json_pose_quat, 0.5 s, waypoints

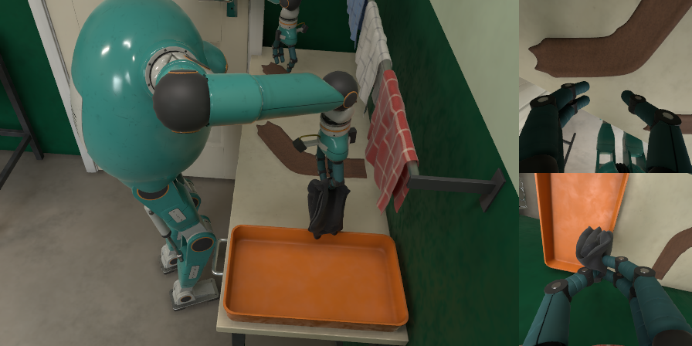R 266 -494 1047, 8 -4 -100, 16 99 -3, 0, tips 0 -14 145, 12 3 146, -12 1 147. L 480 171 891, 0 -1 -100, 10 -99 1, 45, tips 0 32 146, 12 -31 147, -12 -31 147. Base. Camera -163 -1037 1760, 30 62 -72, 92 -39 4
{"right": {"position": [0.266, -0.494, 1.047], "rotation": [0.043, 0.078, 0.996, -0.018], "gripper": 0.000, "thumb": [0.000, -0.014, 0.145], "index": [0.012, 0.003, 0.146], "middle": [-0.012, 0.001, 0.147]}, "left": {"position": [0.480, 0.171, 0.891], "rotation": [0.004, 0.999, 0.052, 0.002], "gripper": 0.045, "thumb": [0.000, 0.032, 0.146], "index": [0.012, -0.031, 0.147], "middle": [-0.012, -0.031, 0.147]}, "base": [0.000, 0.000, 0.000]}

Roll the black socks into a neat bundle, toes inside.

{"right": {"position": [0.232, -0.573, 1.044], "rotation": [0.025, 0.181, 0.983, -0.008], "thumb": [0.000, 0.008, 0.134], "index": [0.012, -0.013, 0.138], "middle": [-0.012, -0.017, 0.137]}, "left": {"gripper": 0.046, "thumb": [0.000, 0.032, 0.145]}}
